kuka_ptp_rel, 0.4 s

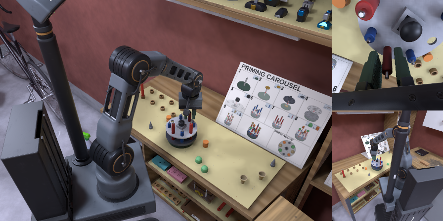R joints -31 15 113 0 52 -42, 408 206 119, 0 -1 -100, -96 29 0, 23. Torso joints 531. Base. Camera 79 -675 922, 19 74 -64, 97 -26 -2

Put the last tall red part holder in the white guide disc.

PTP_REL {A1 -0.49, A2 -4.20, A3 -3.80, A4 0.02, A5 7.95, A6 0.44}
GRIP(31.7)
